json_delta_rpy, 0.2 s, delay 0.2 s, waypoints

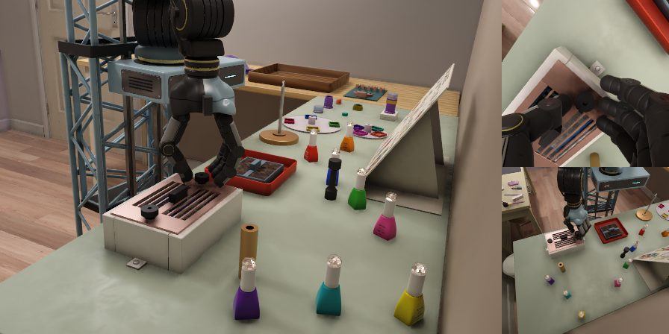R 438 -305 95, 2 1 -100, 67 74 2, 34, tips 0 -29 176, 30 27 178, 0 27 178, -30 27 178. Camera 921 -913 407, -49 79 -36, 84 54 6

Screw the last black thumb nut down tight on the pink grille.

{"arm": {"position": {"x": 0.1, "y": 0.0, "z": -0.3}, "rotation": {"roll": -0.2, "pitch": 0.4, "yaw": 48.2}, "grip": 0.21, "thumb": {"thumb_x": 0.0, "thumb_y": 1.4, "thumb_z": 0.0}, "index": {"index_x": 0.0, "index_y": -1.4, "index_z": 0.0}, "middle": {"middle_x": 0.0, "middle_y": -1.7, "middle_z": -0.1}, "ring": {"ring_x": 0.0, "ring_y": -1.5, "ring_z": 0.0}}}
